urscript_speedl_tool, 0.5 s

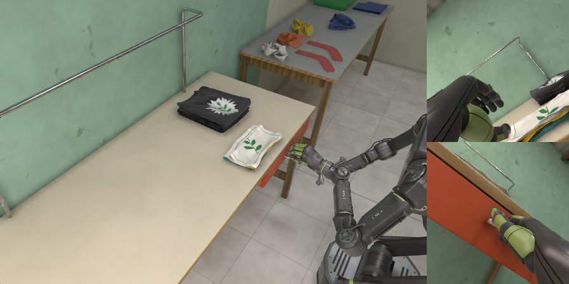R 464 1294 1446, -77 45 46, -38 -89 23, 0, tips 64 96 80, 23 78 105, 5 84 111, -14 77 105, -32 105 101. L 397 1039 1199, -65 54 53, 42 84 -34, 29, tips 15 -25 124, 21 -68 126, 4 -68 125, -12 -68 121, -28 -71 109. Base. Camera 1968, 2 63 77, 100 -3 0

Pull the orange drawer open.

speedl(in_tool([0.002, -0.016, -0.028, 0.16, 0.00, 0.00]), a=5) # right
rq_move(255) # right
set_thumb([0.000, 0.000, 0.000]) # right
set_index([0.000, 0.000, 0.000]) # right
set_middle([0.000, 0.000, 0.000]) # right
set_ring([0.000, 0.000, 0.000]) # right
set_little([-0.004, 0.004, -0.004]) # right
speedl(in_tool([0.000, 0.000, 0.001, 0.00, 0.00, 0.00]), a=5) # left
rq_move(179) # left
set_thumb([0.000, 0.000, 0.000]) # left
set_index([0.000, 0.000, 0.000]) # left
set_middle([0.000, 0.000, 0.000]) # left
set_ring([0.000, 0.000, 0.000]) # left
set_little([0.000, 0.000, 0.000]) # left
set_base([0.000, 0.000, 0.000])
